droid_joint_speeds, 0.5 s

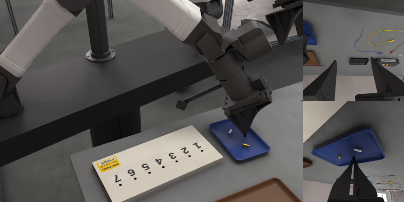R joints 52 46 80 20 97 10, 408 120 26, 45 36 -82, -64 77 -1, 3. L joints -5 -16 121 44 87 -1, 349 318 178, 53 0 -85, -5 100 -3, 75. Camera 756 -372 522, -67 46 -59, 58 82 -2

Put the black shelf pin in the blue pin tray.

[0.00, 0.01, 0.00, 0.00, 0.00, 0.00, 0.73, 0.00, 0.00, 0.00, 0.00, 0.00, 0.00, 0.00]
